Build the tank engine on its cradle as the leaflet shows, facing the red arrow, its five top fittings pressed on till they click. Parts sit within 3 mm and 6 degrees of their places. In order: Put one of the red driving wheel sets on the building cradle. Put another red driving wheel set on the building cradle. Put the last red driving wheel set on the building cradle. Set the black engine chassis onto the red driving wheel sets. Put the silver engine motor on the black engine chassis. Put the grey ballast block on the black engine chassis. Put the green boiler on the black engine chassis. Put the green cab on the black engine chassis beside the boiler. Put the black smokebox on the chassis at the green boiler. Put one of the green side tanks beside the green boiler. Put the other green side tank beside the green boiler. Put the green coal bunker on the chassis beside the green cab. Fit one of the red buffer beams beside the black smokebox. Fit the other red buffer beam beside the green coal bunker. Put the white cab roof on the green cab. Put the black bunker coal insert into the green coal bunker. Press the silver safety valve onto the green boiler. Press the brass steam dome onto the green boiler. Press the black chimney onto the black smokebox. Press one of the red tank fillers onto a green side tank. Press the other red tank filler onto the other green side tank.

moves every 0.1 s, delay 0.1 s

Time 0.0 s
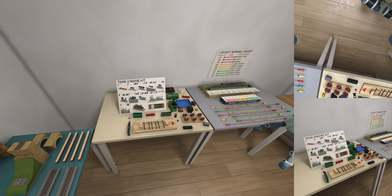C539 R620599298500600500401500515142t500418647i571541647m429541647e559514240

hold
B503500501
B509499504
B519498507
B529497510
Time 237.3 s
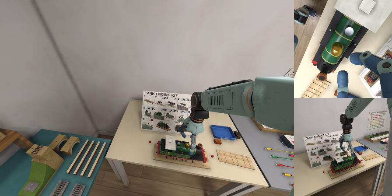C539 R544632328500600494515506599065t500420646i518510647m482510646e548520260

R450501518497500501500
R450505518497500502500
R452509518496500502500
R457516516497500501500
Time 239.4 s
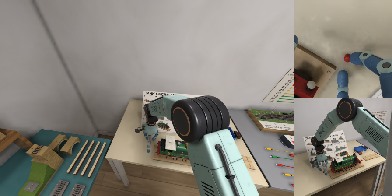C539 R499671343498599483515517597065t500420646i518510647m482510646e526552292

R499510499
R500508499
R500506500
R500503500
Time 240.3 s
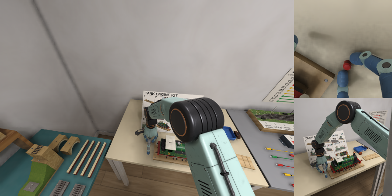C539 R499675343498599483515517597063t500420646i517509647m484509647e526554294

Ri496498500m504498500
Ri495497499m504498500
Ri495497499m504497500
Ri494497499m505498500
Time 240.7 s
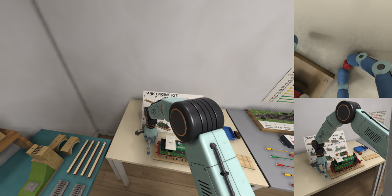C539 R499675343498599483515517597057t500420646i513507648m487507648e526554294

Ri493498498m506498499
hold
Rm506499498
hold
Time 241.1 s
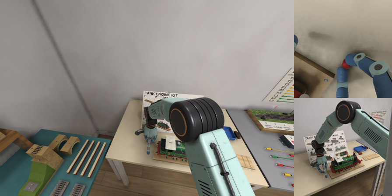C539 R499675343498599483515517597056t500420646i512506648m487506649e526554294

hold
R502492499
R505483499
R510472498
R514464496499500500500
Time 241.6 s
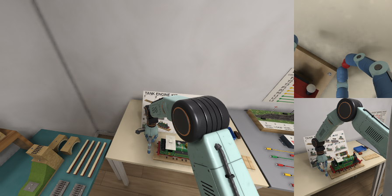C539 R501668343497599483515517597056t500420646i512506648m487506649e528549291

R517457495
R520452495499500499500
R522452495
R524454494499500499500
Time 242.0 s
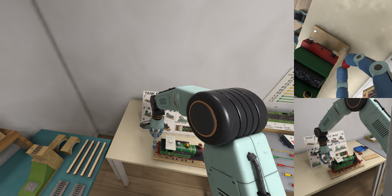C539 R510648341498598483515517597056t500420646i512506648m487506649e534538282

R530460493498500499500
R535470491
R541481490499500499500
R545492489498500498500
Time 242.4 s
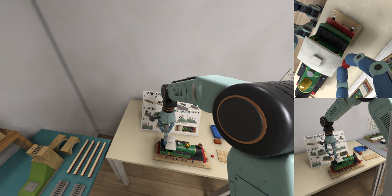C539 R523634338498598482515518597056t500420646i512506648m487506649e539531275

R542504490
R536513492
R529519494499500498500
R522521495
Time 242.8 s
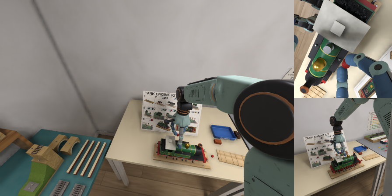C539 R540637334500598480515520597056t500420646i512506648m487506649e546528272

R515518497
R510513497
R505506499
hold
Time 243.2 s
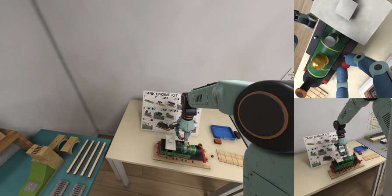C539 R547644332501598479515520597056t500420646i512506648m487506649e549530275

hold
hold
R499501499500500499500
R498502498500500497500
R498503497501500496500
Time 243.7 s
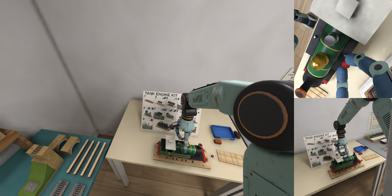C539 R546644332502598480516520597056t500420646i512506648m487506649e548530275

R498504497501500496500
R498504497500500497500
R498505498500500498500
R500505500
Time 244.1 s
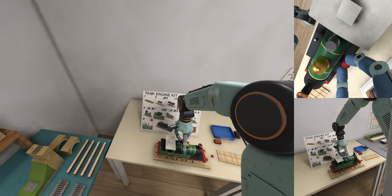C539 R546646331507598480517518597056t500420646i512506648m487506649e547530275

R500505500
R500504500
R500503500
R500502500
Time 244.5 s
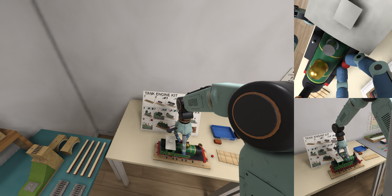C539 R546648331508598480517518597056t500420646i512506648m487506649e547531276

R500502500
R500502500
R500502500
hold
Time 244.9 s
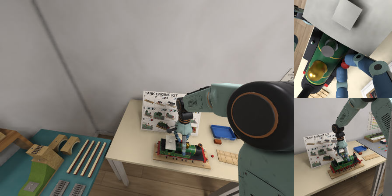C539 R546649331508598481517518597055t500420646i512505648m487505649e547531276

R500500500
R500499500
hold
hold
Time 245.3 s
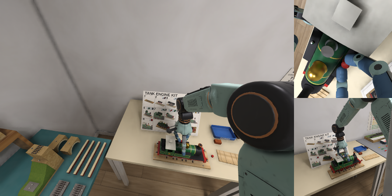C539 R546648331508598480517518597055t500420646i512505648m487505649e547531276

Ri504502500m496502500
hold
hold
Ri504502500m497502500
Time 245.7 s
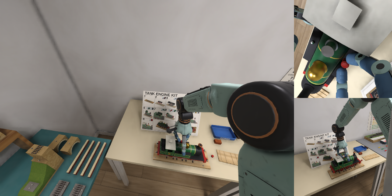C539 R546649331508598480517518597060t500420646i515507648m484507649e547531276

Ri503503499m498503499
Rm498503499
Ri501502499
Rm500501499
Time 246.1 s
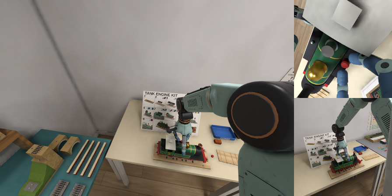C539 R546648331508598480517518597064t500420646i518510647m482510647e547531276

Ri500501500
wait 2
R502492499500498500500
R505482499500496501500
R512475497500488502500
R521473496501478502500
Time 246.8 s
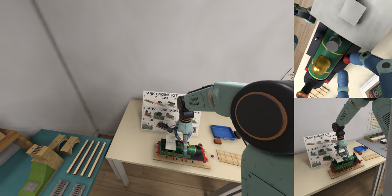C539 R547643330508598481511518598065t500420646i518510647m482510647e548528272

R530476495501470503500
R535479494500465503500
R536483494500464503500
R536488493500463502500
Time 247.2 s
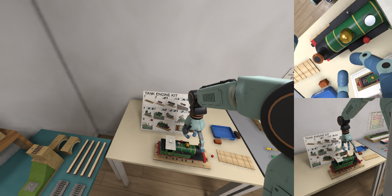C539 R559634329510599486471516594065t500420646i518510647m482510647e551523265

R536494493500463501500
R536502494499462501500
R535518494499464500500
R532533494499467499500
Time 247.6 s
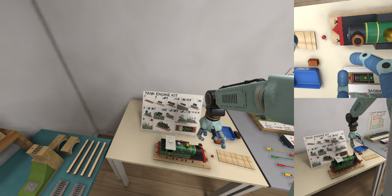C539 R575631326512599492424514564065t500420646i518510647m482510647e555520259

R529542495499470499500
R525547496499474499500
R523547496499477498500
R521544497500478498500
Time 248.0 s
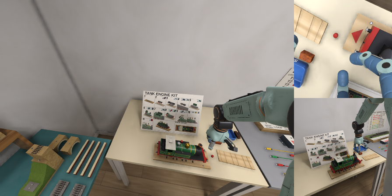C539 R588649324515599497404515524065t500420646i518510647m482510647e560525266

R517537497500482499500
R513531497500486499500
R509523498500490499500
R506516499500493499500
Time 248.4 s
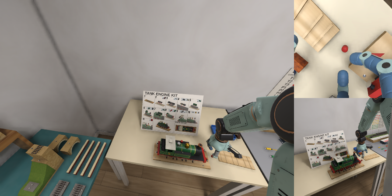C539 R596665323516599501401516496065t500420646i518510647m482510647e566532274

R503508500
hold
hold
R501504499
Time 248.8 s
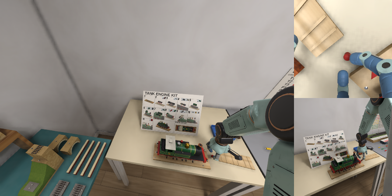C539 R598669323517599502402517490065t500420646i518510647m482510647e568535277

R503508499
R503510499
R503510499
R502509499
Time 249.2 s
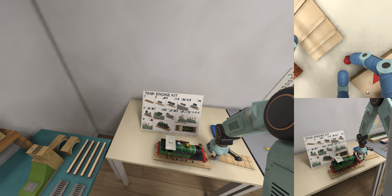C539 R599673322517599502402517490065t500420646i518510647m482510647e569537279

R501506500
R500503500
hold
hold
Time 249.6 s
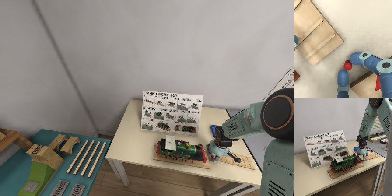C539 R599675322517598502402517490065t500420646i518510647m482510647e570538280

hold
Ri496498501m504498501
hold
hold
Ri496498500m504498500
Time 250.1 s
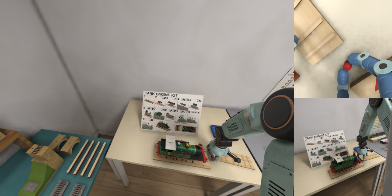C539 R599675322517598502402517490060t500420646i515509648m485509648e570538280

Ri495497499m504497500
Ri495497499m504497500
Ri494497499m505497499
Ri494498498
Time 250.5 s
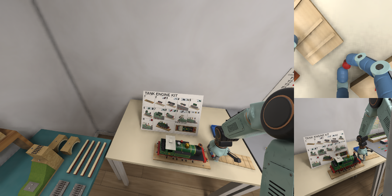C539 R599675322517598502402517490057t500420646i513506648m487507649e570538280

Rm505499498
hold
Ri495500498
hold
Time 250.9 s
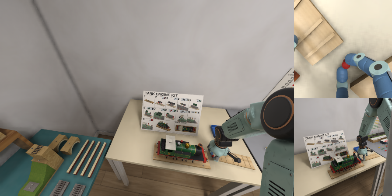C539 R599675322517598502402517490056t500420646i512505648m487506649e570538280

R500499500
R498493500500498500500
R495485499500496500500
R490476498500493501500
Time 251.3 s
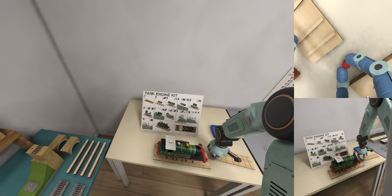C539 R598672322517598502402517487056t500420646i513505648m487506649e569536277

R485468498499491501500
R481461498499488501500
R479457497500486502500
R478456497500485502500
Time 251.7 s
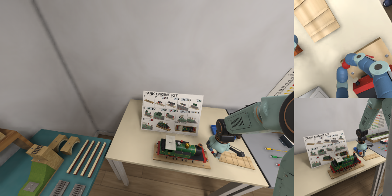C539 R590655321515599505406516470056t500420646i513505648m487506649e562525266

R478455497499485502500
R475457497499483502500
R471460496500480501500
R464469495501476501500
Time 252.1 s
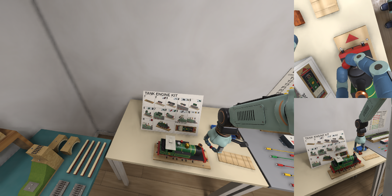C539 R579636319511599509417514446056t500420646i513505648m487506649e555516250

R458480495501472502500
R454494494501468502500
R454506494502468501500
R458515495503471500500
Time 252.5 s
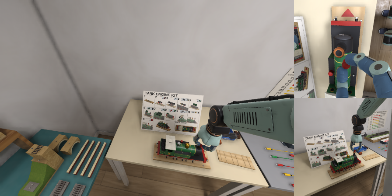C539 R560632317505599515449515416056t500420646i513505648m487506649e550513241

R463521496503474500500
R471522497502480500500
R477520498502484501500
R483515498502489501500
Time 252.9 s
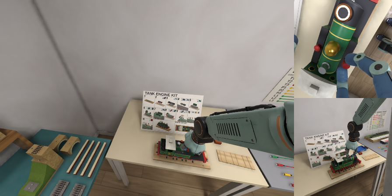C539 R546641315500598519478519404056t500420646i513505648m487506649e549514245

R490511498501493500500
R495506499
hold
R500500500
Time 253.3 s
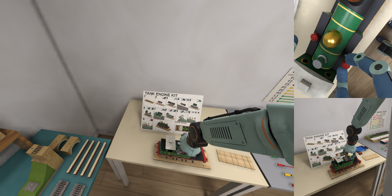C539 R543644315499598520484520403056t500420646i513505648m487506649e549515247

hold
hold
R501502501500500501500
R502504503
R502504504500500502500
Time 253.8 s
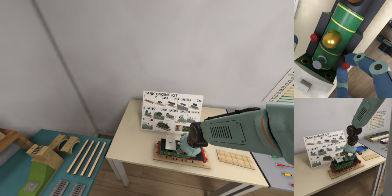C539 R544645315498598520484519403056t500420646i513505648m487506649e549515248

R501504503
R501505502
R501505501
R501505501
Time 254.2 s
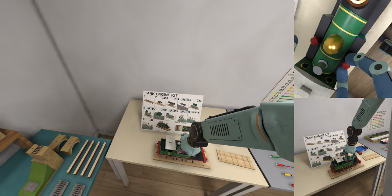C539 R544647316496598520484519403056t500420646i513505648m487506649e549516250

R500505500
R500504500
R500503500
R500502500
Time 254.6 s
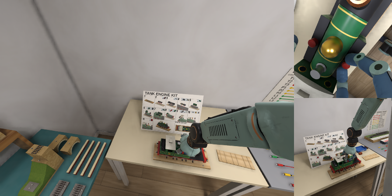C539 R544648317496598520484519403056t500420646i512505648m487506649e549517252

R500502500
hold
R500502500
R500501500
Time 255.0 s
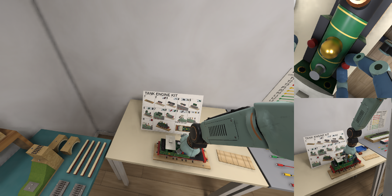C539 R544649317496598520484519403056t500420646i512505648m487506649e549517252

R500499500
Ri496501499
Ri496500499
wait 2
Ri504502500m496502500
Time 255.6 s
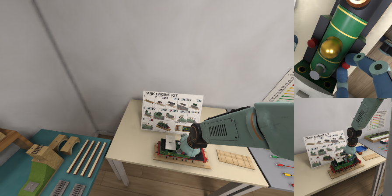C539 R544649316496598520484519403056t500420646i513505648m487506649e549517252

hold
hold
Ri504502500m497502500
Ri504503500m499501500
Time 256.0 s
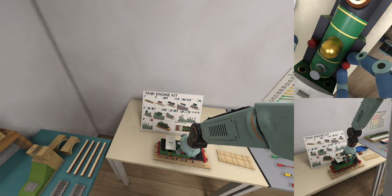C539 R544648316496598520484519403061t500420646i516507648m483508649e549517252

Ri504503500
Ri504504501m501499500
hold
Ri501501501
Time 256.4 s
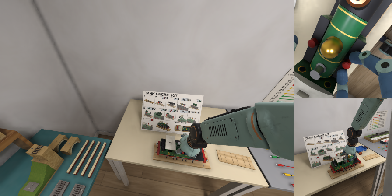C539 R544648317496598520484519403064t500420646i519509648m483508649e549517252

Ri498499501
Ri497497500
Ri497497500
R500500500i497498500
